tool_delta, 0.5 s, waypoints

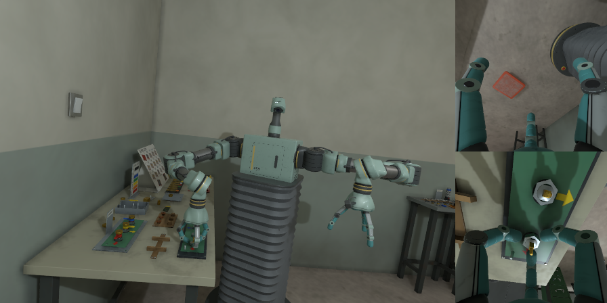R -79 469 920, 0 100 0, 97 0 -25, 34, tips 0 -25 132, 22 12 133, -21 13 133. L 503 338 881, 0 100 0, -93 0 37, 142, tips 0 82 147, 71 -41 147, -71 -41 147. Base. Camera 488, 1 11 99, 99 -11 0

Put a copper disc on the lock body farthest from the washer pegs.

R507488453500500497499t500500500i501500500m500500500 L500500500 B500500500
